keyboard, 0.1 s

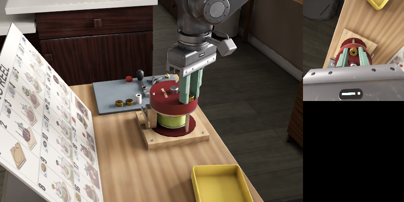R 89 391 654, 0 100 0, -71 0 -71, 26. Camera 515, 0 53 85, 100 -1 0

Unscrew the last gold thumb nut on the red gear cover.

> e13
